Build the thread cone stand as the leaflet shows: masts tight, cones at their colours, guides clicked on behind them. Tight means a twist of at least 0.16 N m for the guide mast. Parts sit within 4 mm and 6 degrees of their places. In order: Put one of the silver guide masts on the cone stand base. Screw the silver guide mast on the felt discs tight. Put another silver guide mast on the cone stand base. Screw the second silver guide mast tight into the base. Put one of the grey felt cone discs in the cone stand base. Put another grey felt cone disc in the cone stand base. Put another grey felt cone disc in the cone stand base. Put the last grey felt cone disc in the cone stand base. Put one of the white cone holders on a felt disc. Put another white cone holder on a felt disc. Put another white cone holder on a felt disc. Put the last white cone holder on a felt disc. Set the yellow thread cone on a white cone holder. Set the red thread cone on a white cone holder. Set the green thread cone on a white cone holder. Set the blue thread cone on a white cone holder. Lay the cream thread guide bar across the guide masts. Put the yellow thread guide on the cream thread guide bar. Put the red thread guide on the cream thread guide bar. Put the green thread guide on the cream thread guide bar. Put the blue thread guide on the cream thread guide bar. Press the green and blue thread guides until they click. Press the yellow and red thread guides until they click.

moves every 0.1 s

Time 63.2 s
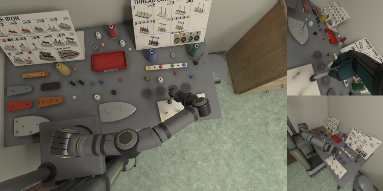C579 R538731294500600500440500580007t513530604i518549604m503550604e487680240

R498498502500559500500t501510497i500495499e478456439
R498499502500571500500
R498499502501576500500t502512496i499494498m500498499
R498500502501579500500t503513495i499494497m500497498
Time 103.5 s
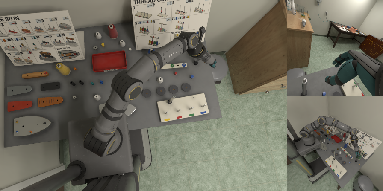C579 R577716338525593528574500433040t512513604i517566606m504565605e486659289

R495503516500488500500
R496505526500483500500
R499505533500481500500
R505505536500481500500
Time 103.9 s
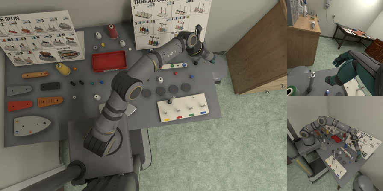C579 R576717345521593531584500445040t512513604i517566606m504565605e487660290

R509504534500481500500
R510506526501484500500
R509509516501487500500
hold
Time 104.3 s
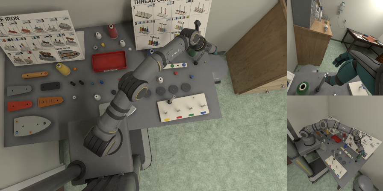C579 R578719354515593534592500460040t512513604i517566606m504565605e491666290

R502505503500495499500
hold
R500500501500499500500
hold
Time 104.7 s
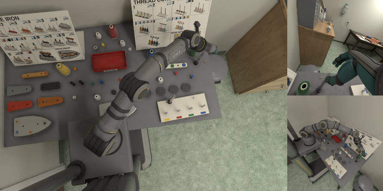C579 R579721355513593535594500465040t512513604i517566606m504565605e492666290

hold
hold
hold
R499506500
R499514500
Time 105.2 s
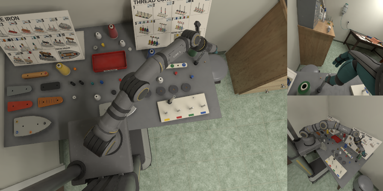C579 R579721355513593535594500465040t512513604i517566606m504565605e492666290

R499525500
R499534500
R499545500
R499553500
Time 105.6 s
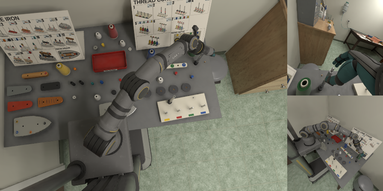C579 R579730355513593535594500465040t512513604i517566606m504565605e492670292

R499558500
R500560500
R500558500
R500555500
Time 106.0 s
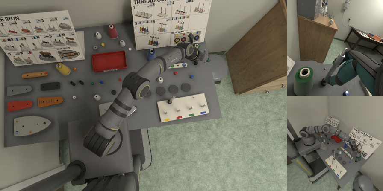C579 R579749355513593535594500465040t512513604i517566606m504565605e494679295

R499548500
R499541500
R500532500
R500525500
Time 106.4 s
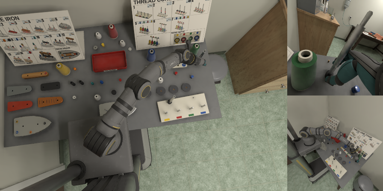C579 R579764355513593535594500465040t512513604i517566606m504565605e495689296

R500518500
R500513500t501503500i501497500m500497500
R500508500t501509500i501491500m500491500
R499506500t500512500i500487500m500488500
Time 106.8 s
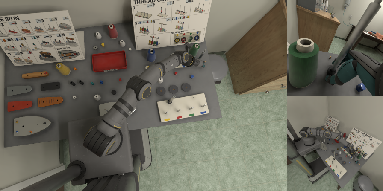C579 R579769355513593535594500465034t513516604i518562606m504562605e495694296

Rt500511500i500488500m500488500
Ri500493500m500494500
Rt500500499i500497499m500499499
Rt501508497i499493497m500498498
Rt501515495i499489496m500495498
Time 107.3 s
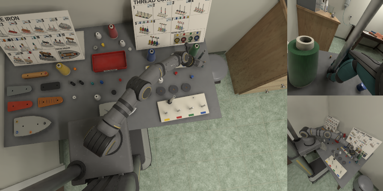C579 R579769355513593535594500465020t513522604i518555606m504554605e495695296

R500500500t502519494i499486495m500494498
Rm500494498
hold
R500499500
R500497500
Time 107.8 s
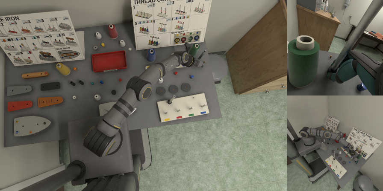C579 R579770355513593535594500465018t513523604i518554605m503554605e496695296

R500495500
R499493500
R499487500500499500500
R500478500500497500500
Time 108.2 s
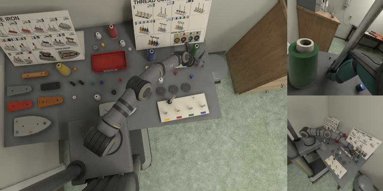C579 R579768355513593535594500465018t513523604i518554605m503554605e495693296

R505466500500493500500
R512454499500486500500
R520448496500480500500
R527447493500477500500
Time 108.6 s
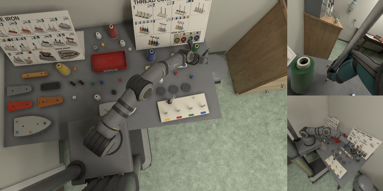C579 R581756355508593536597500477018t513523604i518554605m503554605e497683293

R532449488500475500500
R533453482500475500500
R529458474500475500500
R523464466501475500500
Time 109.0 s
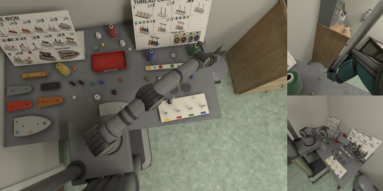C579 R591741350498593537600501504018t513523604i518554605m503554605e507677281

R513472457501475500500
R503480450501474500500e521475437
R491488445500474500500e515474430
R480496441500475500500
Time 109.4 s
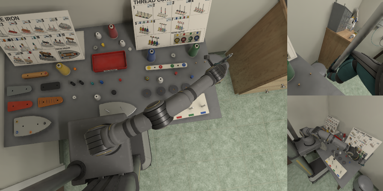C579 R594734335488593535595500531018t513523604i518554605m503554605e515669263

R472504440500475500500
R465513440500476500500
R462523444500476500500
R460532448500477501500
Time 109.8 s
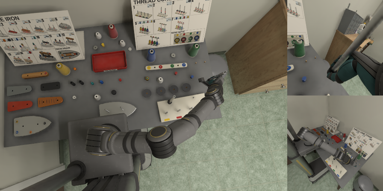C579 R585737316480593531584500555017t513523604i518553605m503554605e516664240

R463540456501478501500
R468547465501479501500t501518494
R476549476500481501500
R484548486500485501500
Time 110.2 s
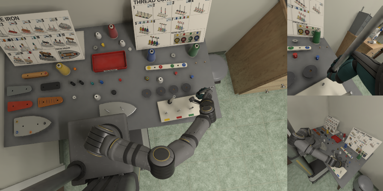C579 R574750303474593526569499573017t513523604i518553605m503554605e517672225

R492537493500490501500
R496523498
R498510500
hold
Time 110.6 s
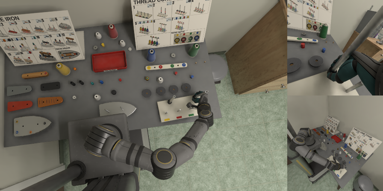C579 R572760301471593524562500578017t513523604i518553605m503554605e519680223

hold
hold
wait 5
R499501502499500498500
R499502503498500496500
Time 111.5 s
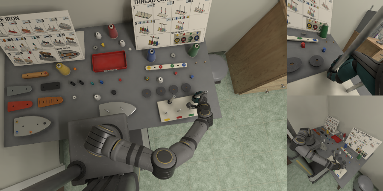C579 R572760301471593523562500578017t513523604i518553605m503554605e519680223

R498504503497500495500
R499505503
R499506502t500518494m501493497
R500507501
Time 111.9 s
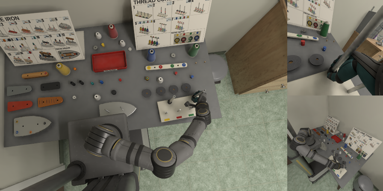C579 R572762301475594521562499578017t512523604i518553605m504554605e519679224

R499507501
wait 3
Rt501516496i500490497m500494498
Rt500507499i500496499m500498499
R500499501t500499500i500501500m500501500
hold
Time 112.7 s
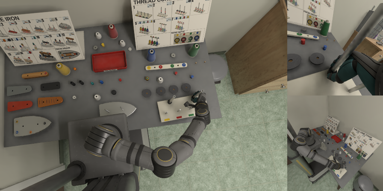C579 R572763301475595521562499578020t512521604i518554605m504555605e519680225

Rt500499500i499502500m500502500
Rt500498500i500502500m500502500
Rt500496500i500505500m500505500
Rt501491500i500510500m500509500
Rt501494500
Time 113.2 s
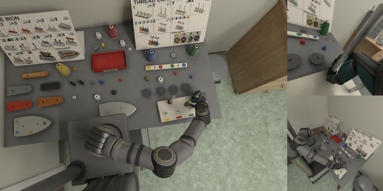C579 R572763301475595521562499578034t512515604i518561606m504562605e519680225

hold
hold
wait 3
R500487500500500501500
R500473499501500502500
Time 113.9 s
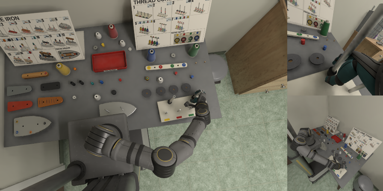C579 R572763301475594521562499578039t512513604i518565605m504565605e519680225

R501456499
R501446499501500503500e490475494
R500444501500500501500
R499448501498500499500
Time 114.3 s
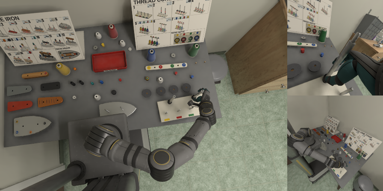C579 R572748301473594522562500578039t512513604i518565605m504565605e516672223

R498459502494500493500
R497471503490499488500
R496480503488499485500
R496484503487500484500
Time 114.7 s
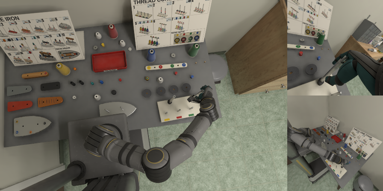C579 R572737301483597514562500579039t512513604i518565605m504565605e512661226

R497482503487500485500
R498481503488500486500
R499484502492500490500
hold
